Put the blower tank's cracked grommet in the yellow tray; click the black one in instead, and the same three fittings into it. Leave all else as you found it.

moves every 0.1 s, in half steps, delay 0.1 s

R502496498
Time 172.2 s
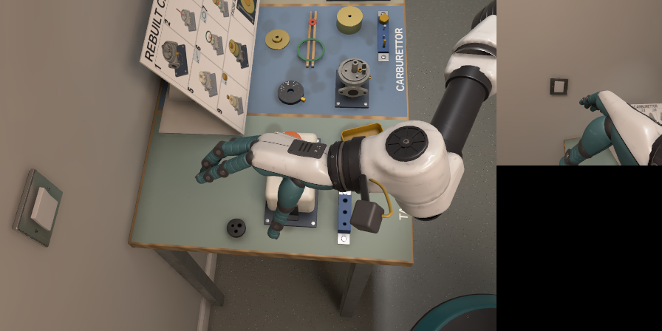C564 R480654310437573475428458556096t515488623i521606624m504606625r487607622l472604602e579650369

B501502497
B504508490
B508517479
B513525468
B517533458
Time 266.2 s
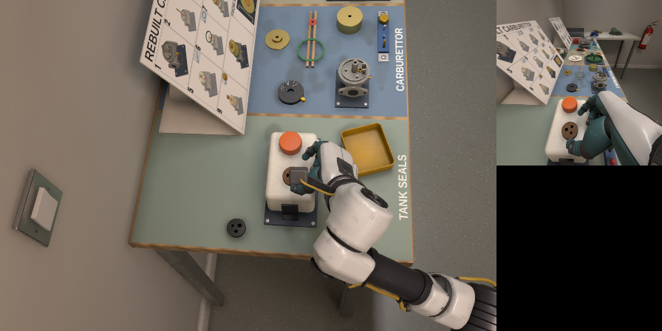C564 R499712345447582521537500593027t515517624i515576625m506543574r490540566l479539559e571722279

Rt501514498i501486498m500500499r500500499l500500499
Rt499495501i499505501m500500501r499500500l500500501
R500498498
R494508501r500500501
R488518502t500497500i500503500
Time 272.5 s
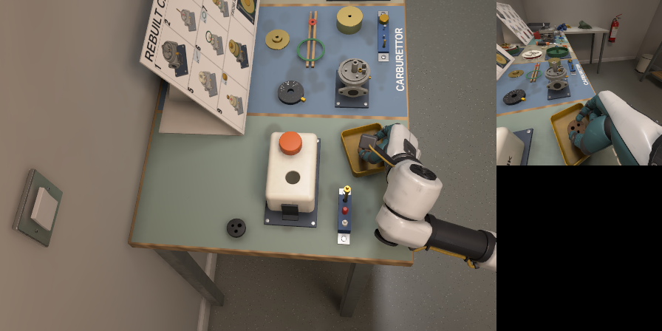C564 R535735367454582534560500580011t516528624i515564625m507545562r490543556l478542551e607731298

hold
Rt502526490i505473488
Rt503531487i506468485
Rt503533485i507467483m500500501
Rt501524491i504476490m500500502r500499502l501499502
Rt499504498i501497498m500499504r500499503l501499503
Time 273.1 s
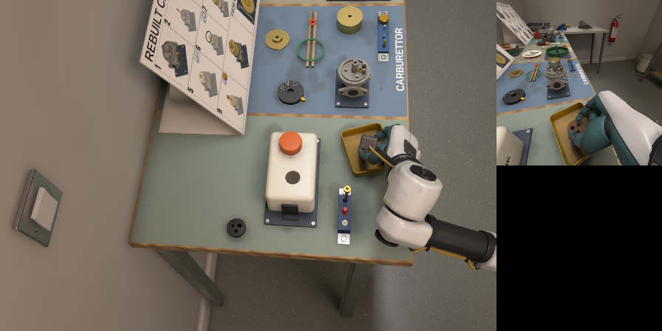C564 R535735367454582534560500580011t517528624i515564625m507545563r490543557l478542551e607731298

Rt499489501i500512501m500499510r500498508l501498507
Rt498486501i500515501m500499506r500498507l500499504
Rt498485501i500516501
Rt499493500i500506500m500500504r500500502l500500502
Rt500499500i499500500r500500502
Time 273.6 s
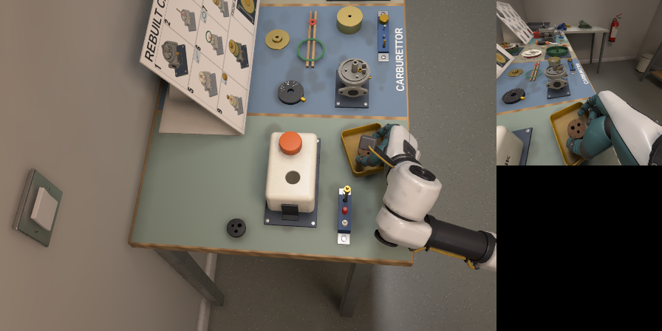C564 R535736367454582534560500580033t515514624i515580625m507543571r490541565l478540557e607731298

R501490496i500498500
R501476496t500502500
R499454496t500501500l501499501
R491428493502498500500
R478410485502496500500
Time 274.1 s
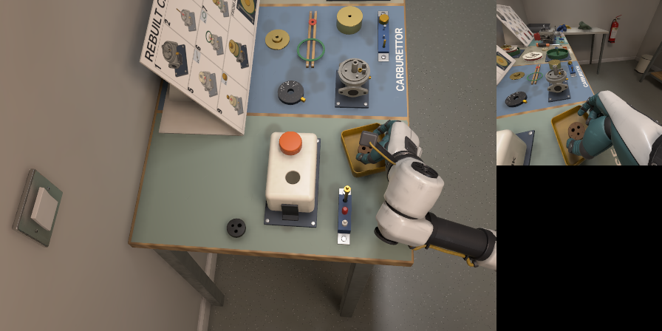C564 R534727366454582534559500581030t515515624i515578625m507544574r490540566l479539559e604729299

R458412472500492502500
R437428459501490504500
R422450449503488504500
R411472444503486504500
R407486443503484506500
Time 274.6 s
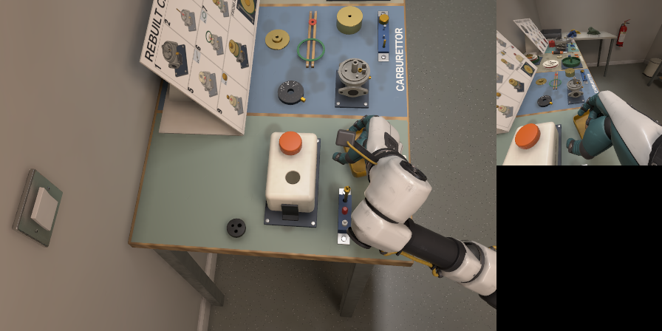C564 R516712356449580530551500586030t515515624i515578625m507544574r490540566l479539560e582725289

R409494442503484506500
R409498442503486506500
R409498441503486506500
R409498441503486506500
R409500442503484506500
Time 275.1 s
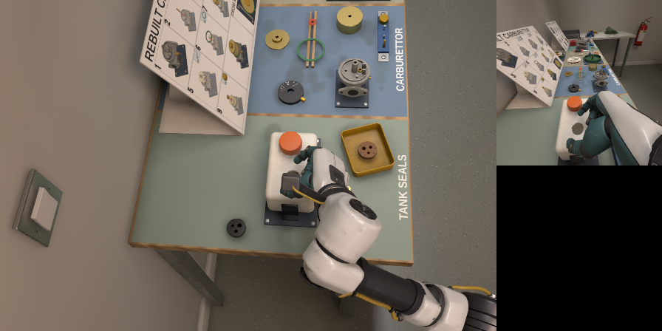C564 R491712341442578525539500592030t515515624i515578625m507544574r490540566l479539560e567721273

R411512444503484506500
R418532447503486506500
R435558459503490506500
R453574470501492504500
R475572481
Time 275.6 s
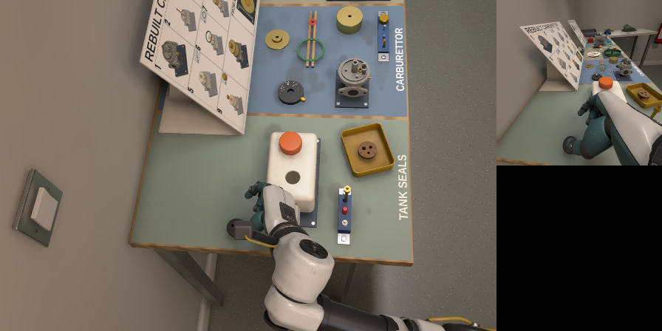C564 R471723329437575519529500596030t515515624i515578625m507544574r490540566l479539560e561720263

R493554491500498502500
R501530496
hold
hold
R494508501
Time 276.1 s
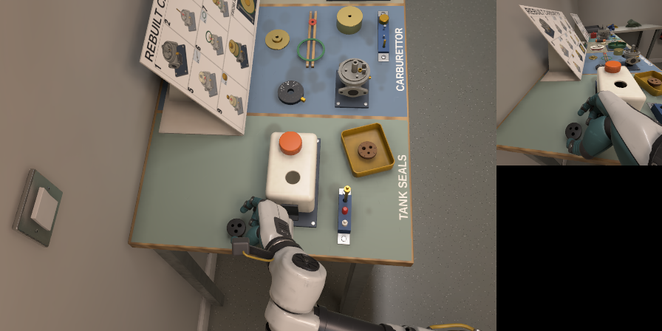C564 R470731328436574519528500596030t515515624i515578625m507544574r490540566l479539560e563722262

R488520502
R490524501
R496518501
R500514498
R502510498
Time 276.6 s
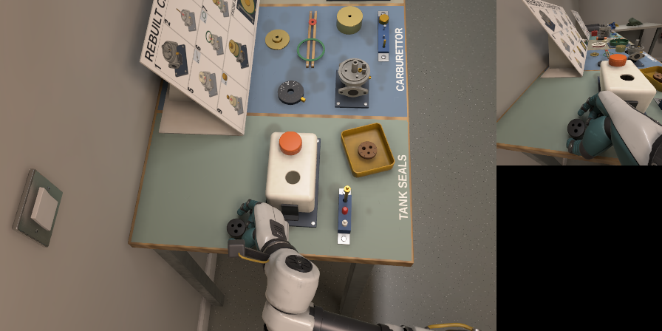C564 R468737329436574519528500596030t515515624i515578625m507544574r490540566l479539560e562722262

R502506498
hold
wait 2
Rt500505500i500495500
hold
Ri500495500
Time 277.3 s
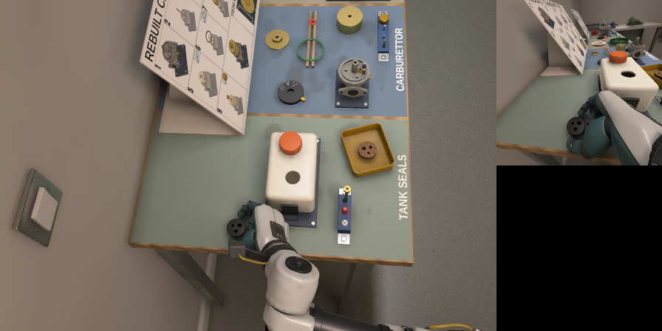C564 R468738329436574519528500596027t515518624i515576625m507544574r490540566l479539560e562722262

Rt500504500i500495500
Rt500504500i500495500
Rt500501500i500498500
Rt500503499i500496499m500500499r500500499
Rt501508498i501492498m500500497r500500497l500500498
Rt501512498i501489498
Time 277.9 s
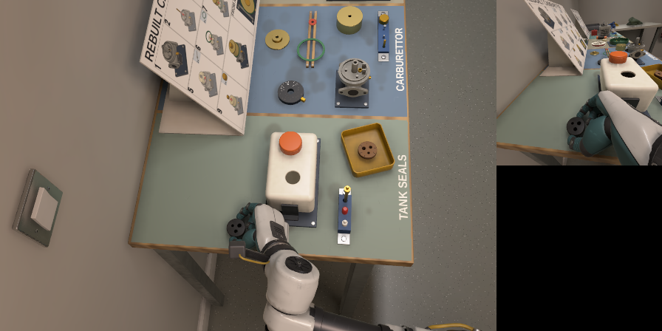C564 R468738329436574519528500596021t515521624i515571625m507544574r490540566l479539559e562722262

Ri501490498m500500497r500500497l501500497
Rt500512498i501489498m500500497r500500497
Rm500500497r500500497l501501497
R502490498m500500497r500500497
R502478498
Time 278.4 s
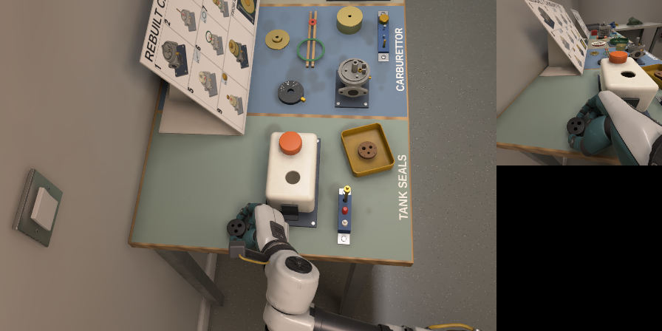C564 R468738329436575519528500596019t515523624i515569625m507544568r490540561l479540555e562722262

R502458498m500500497r500501497l500500498
R502436498
R506418499500504500500m500500497r500501497l500500498
R517406506500510500500
R530410514502518500500
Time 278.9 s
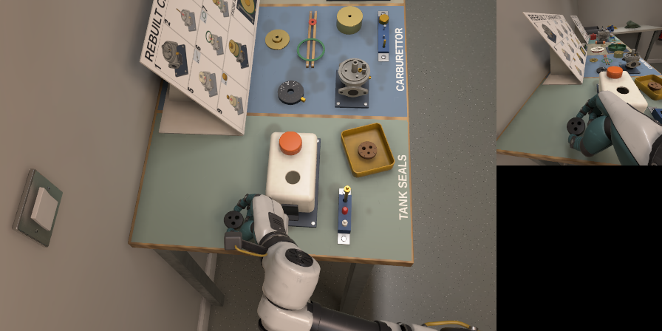C564 R469722329436574521531500595018t515523624i515569625m507544564r490541557l479540552e559717263

R546430522502528500500m500501498r499501499l500501499
R557454528500534500500
R559474530500536500500
R557488530500536500500
R557494530500536500500
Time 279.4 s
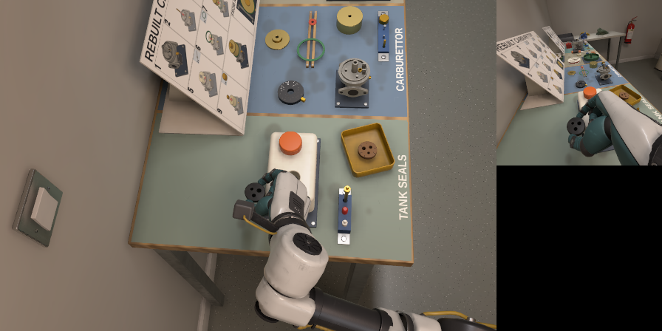C564 R483711338445574538557500582019t515523624i515569625m507545562r490542556l478541551e558713266

R557496530500536500500
R555496528500534500500
R546504524502528500500
R533518515500520500500
R519522507500512498500
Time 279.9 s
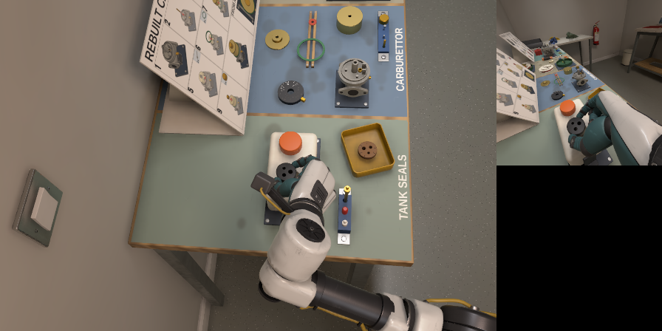C564 R495713345457574552577500564019t515523624i515569625m507545562r490542556l478541551e560713270

R508510501
hold
hold
R502498498
R502504498
R504506497
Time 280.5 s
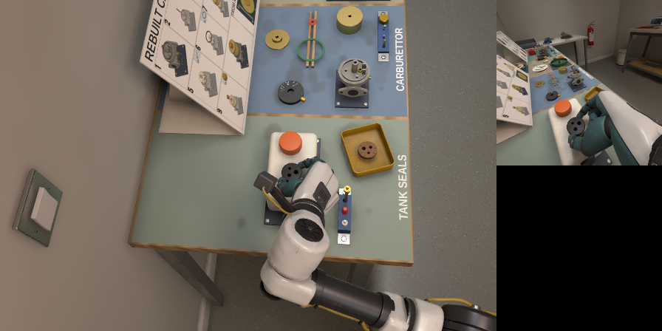C564 R496716346459575553578499562020t515523624i515570626m507545562r490542556l478541551e560714270

R504506497
R502504498
R502504498
hold
hold
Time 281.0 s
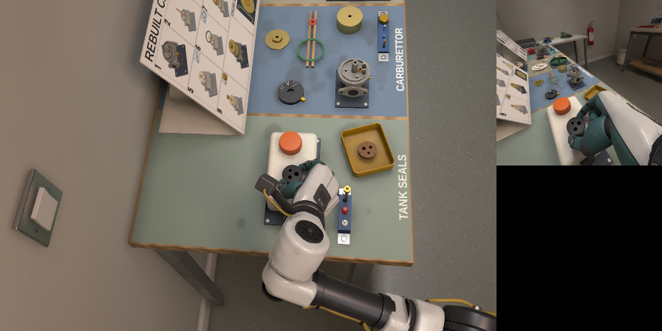C564 R496718346459575553578499562020t515522624i515570626m507545562r490542556l478541551e561715270

hold
Rt501506499i501494499
Rt500501500i500499500
Rt500498500i500502500
Rt500496500i500504500
hold
Rt500498500m500500501r500500501l500500501
Rm500499506r500500503l500500503
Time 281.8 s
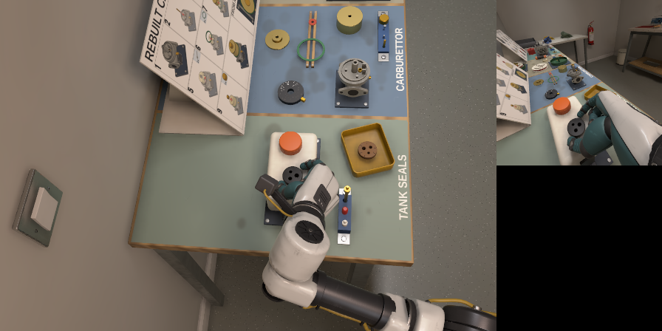C564 R496718346459575553578499562027t515518624i515575626m507545562r490542556l478541551e561715270

Rm499500507r500499503l500499503
R502494498t500501500m499500506r500498507l501498505
R502488498m500500506r500499505
R502482498m500500502r500500504l500500503
R502478498500500502500m500500502r500500502l500500502
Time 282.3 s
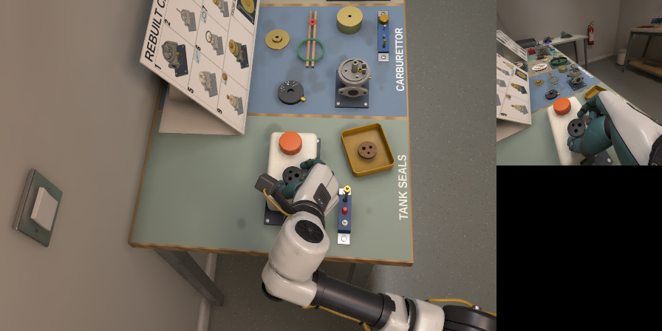C564 R496717346459575552578499562026t515519624i515575626m506544572r490540564l478539557e560715270

R501482496m500500502r500500502
Rm500500502l501500501
Rr500500501l501500501
Rm500500501
hold
R502496498t500512500i500487500
hold
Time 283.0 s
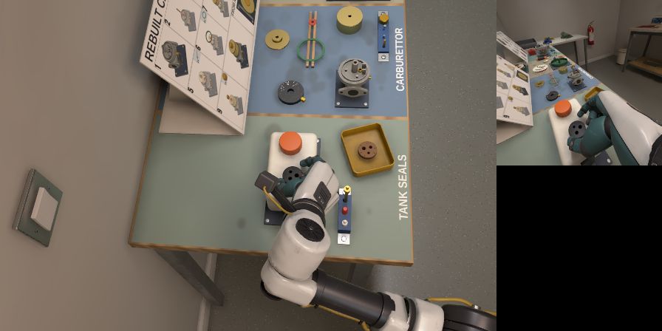C564 R496715346458574552578500562021t515522625i515572626m506544574r490540566l479539559e560714270

Rt500506500i500496499
Rt502515496i503484495m500500499r500500499l500500499
Rt500503500i500497500m500499500r500500501l500500501
Rt501514495i502485495m500500499r500500499l500500499
Rt503529486i505472485m500500497r500500497l500500498
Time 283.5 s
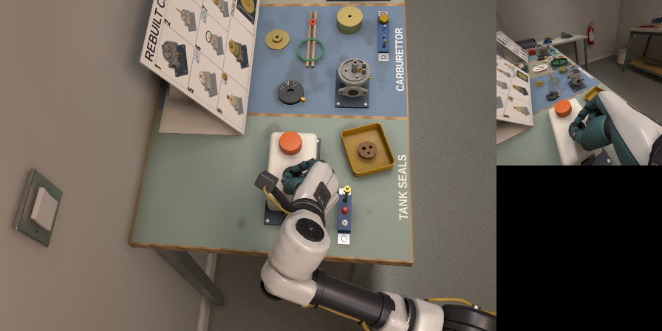C564 R496715346458574552578500562000t515537623i516556624m506543574r490540566l479539559e560714270

Rt499495502i499506502m500500501r500500501l501500500
R502498500r500500501l500500501
R500504500m500500502
R500510500t500495501
R500514500
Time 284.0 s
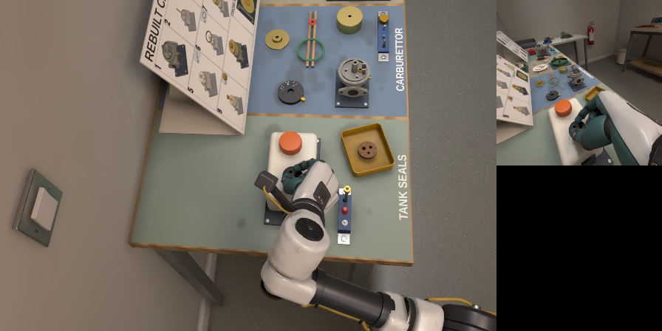C564 R496716346458574553578500562004t515533625i516561625m506543575r490540566l478539559e560714270

R502518498
R500524500
R500528500t498499500i499502500
R498532500497500496500
R498534500t497499500
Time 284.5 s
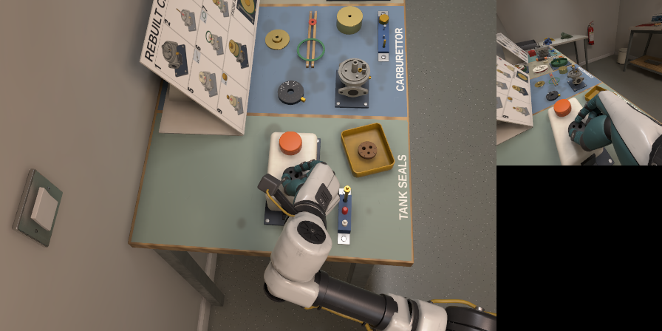C564 R497717346458573554579500562005t518532624i516560625m506543575r490540566l478539559e561715271

Rt495500500i498503501
Rt497504499i499499500m500500499
Rt498512496i501491497m500500497r500500498l501501498
Rt499519494i502485494r500500497
R496520499t498516495i501487495r500500498l501500498
R496498499t497508497i500494498m500500501r500500501l500499500
R509480491498498500500t497494501i498504501m500500502r500500502l500500502
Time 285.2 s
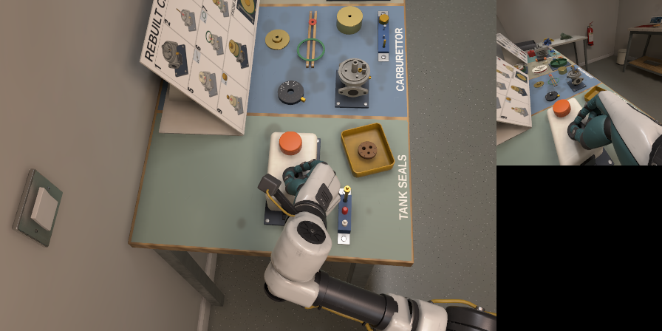C564 R497717347459574553579499562000t517543621i517556623m506543572r490540564l479539557e561715271

R535466475505498505500t498486503i498508502r500500502l500500502
R569466462512500510500i499508502
R588484455516500512500t500495501r500500501
R593500456516500514500
R589506459516500514500
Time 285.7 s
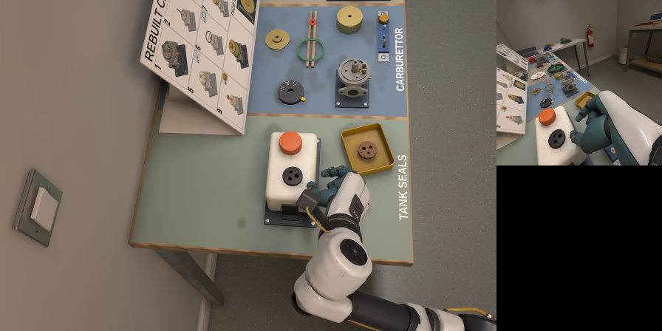C564 R513713338452565559578500563009t515530624i515563625m507544574r490540566l479539559e573731268

R577506463516500510500
R562504469511500508500
R540502480507502505500
R517498491
R505498495502500500500
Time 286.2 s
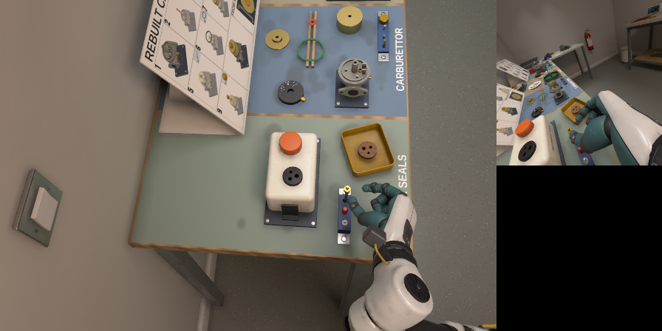C564 R526714333449556565578500562009t515530624i516563625m507544574r490540566l479539559e585741265

hold
hold
R491500509
R481506523
R478514527
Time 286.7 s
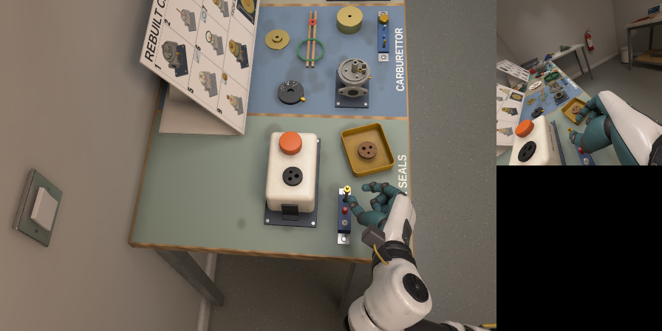C564 R524715335448556565578500563009t515530624i516563625m507544574r490540566l479539559e585741266

R481520525
R490522514
R496522503
R502520498
R502514498
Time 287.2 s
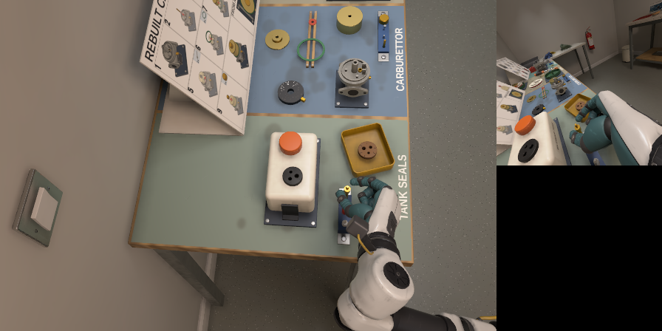C564 R521721339448556565578500563009t515530624i516563625m507544574r490540566l479539559e586741267

R502506498
hold
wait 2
Rt500505500i500496500
hold
Ri500495500
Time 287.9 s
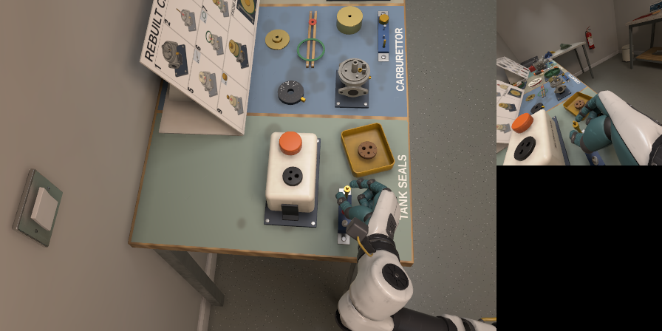C564 R521722339448556565578499563006t515532624i516562625m507544574r490540566l479539559e587742267

Rt500504500i501495500
Ri501495500
Rt500502499i500497499
Rt500505498i500495498m500500498r500500497l500500498
Rm500500497
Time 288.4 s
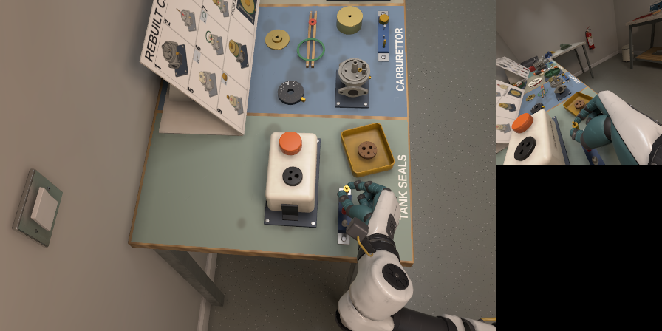C564 R521722339448556565578500563002t515534624i516558626m506544574r490540566l479539559e587742267

Rt501507498i501494498m500500497r500500497l501500497
Rt501506499m500500497r500500497
R502494498m500500497r500500497l501501498
R502492498m500500497l500501498
R502484498
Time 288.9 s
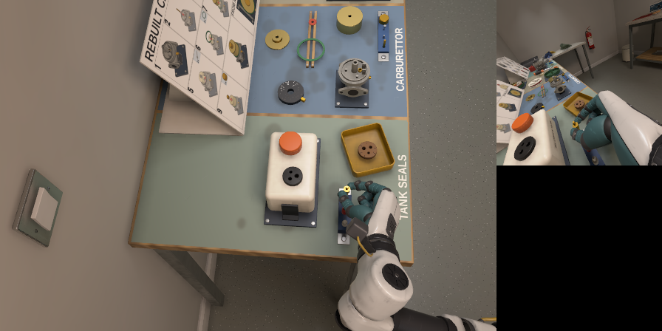C564 R521722339448556565578500563001t515535624i516558625m507544569r490540561l479540555e586742267

R502474498m500500498r500501499l500501499
R500454498
R496432499
R479418505
R453416513
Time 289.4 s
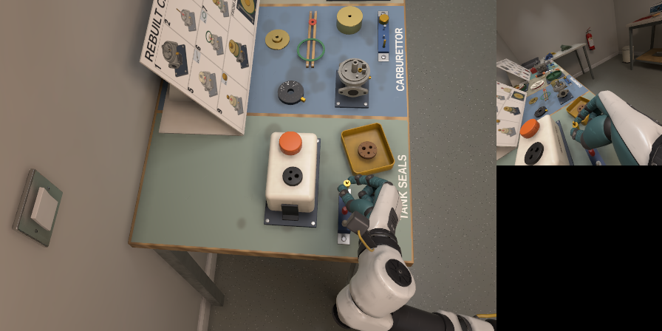C564 R520711339448556565578500563001t515535624i516558625m507544567r490541560l479541554e579736269

R430424518
R414440523
R422464521
R441484515500500502500
R467496507
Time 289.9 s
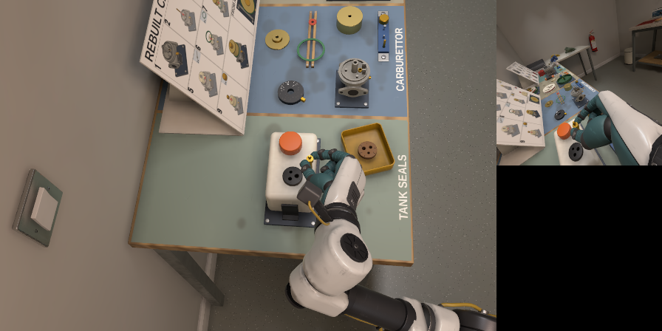C564 R501697345449556565578499562001t515535624i516558625m507544567r490541560l479541554e562718270

R488500502
hold
hold
hold
R501498496
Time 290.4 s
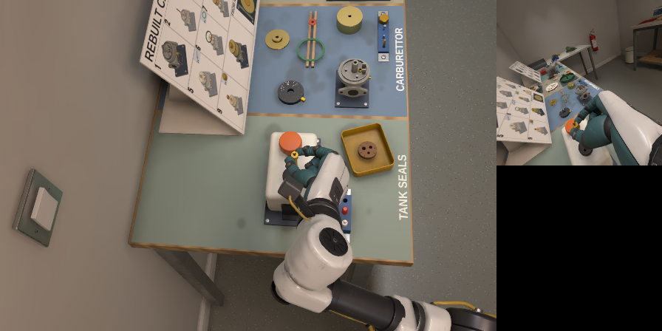C564 R498698345448556565578500562001t515535624i516558625m507544567r490541560l479541554e562717270

R501502496
R501504496
R502504498
R504502497
R504502497
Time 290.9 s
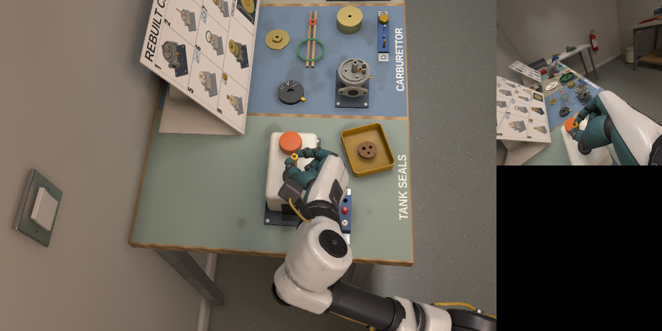C564 R498699345448556565578500562001t515535624i516558625m507544567r490541560l479541554e562718269

R501502496
R502502498
R502500498
hold
hold
R502506498
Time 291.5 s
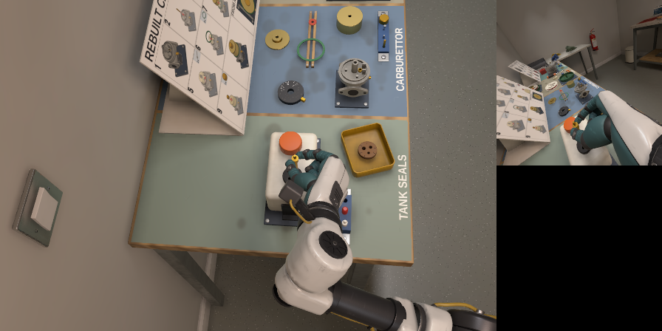C564 R499701345448556565578500562001t515535624i516558625m507544567r490541560l479541554e563719269

R502518498
R502534498
R502542498
R502548498
R504546497t502507498r499501499
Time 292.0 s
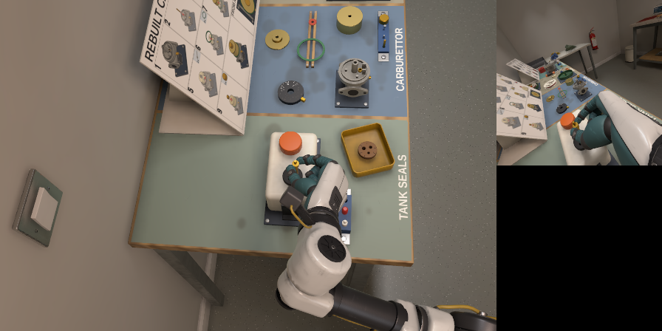C564 R498709345448556565578500562001t515535624i516558625m507544567r490541560l479541554e566723269

R502534498
R502522498
R502508498
hold
hold
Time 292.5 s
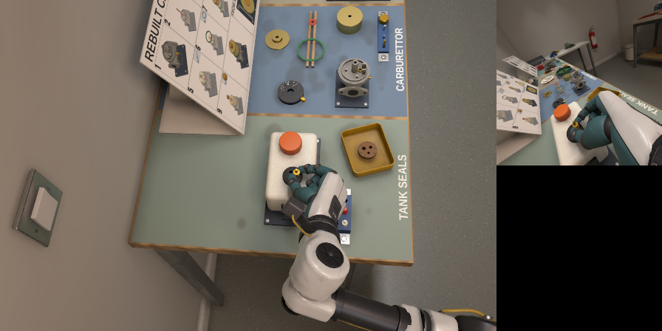C564 R499716345448556565578500562001t516535624i516558625m507544567r490542559l479541554e568726268

Rt501505499i501496499
Rt500502500i500499500
Rt500499500i500501500
Rt500497500i499503500
Rt500495500i499504500
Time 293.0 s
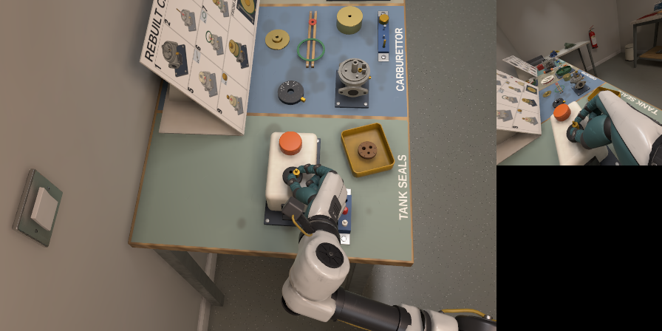C564 R499716345448556565578500562003t516533625i516560626m507544567r490542559l479541554e568726268

hold
Rt500498500i500503500m500500502r500500502l500499502
Rm500500505r500499505l500498503
Rm500500505l500499504
Rm500499504r500499503l501499503
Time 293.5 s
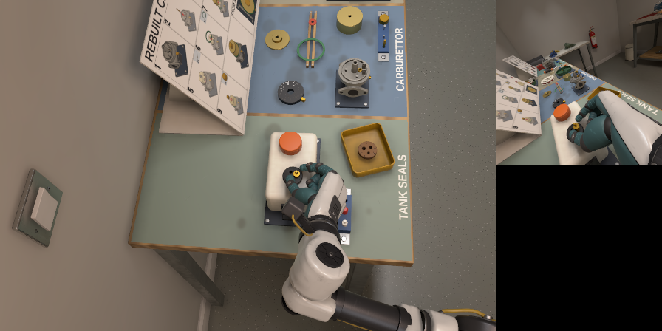C564 R499716346448556565578500562009t516530625i515564626m507544571r490541563l478539557e568726268

R502494498m499500502r500500502
R502482498m499500502r500500502l501500501
R501472496l500500501
R497468492t499500500m500500501
R490474489
